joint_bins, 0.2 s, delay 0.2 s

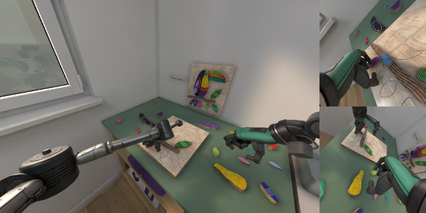R joints 0 84 14 125 92 -60 -7, 439 -277 942, 0 0 -100, 77 64 0, 22, tips 16 21 106, 17 72 107, 6 43 74, -10 40 66, -21 39 60. L joints 75 19 -78 88 30 -103 102, 563 54 824, -1 1 -100, -76 -65 0, 17, tips 17 -25 106, 17 -70 109, 6 -43 74, -10 -40 66, -21 -39 60. Torso joints 213. Base. Camera 167 4 1289, 88 4 -48, 4 -100 -1

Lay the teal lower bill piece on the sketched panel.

116 118 132 134 80 122 188 50 127 129 128 128 128 128 128 128 128 128 128 129 128 128 128 131 169 130 171 141 152 91 45 128 128 128 128 128 127 128 128 128 128 128 128 128 128 128 128 128 128 128
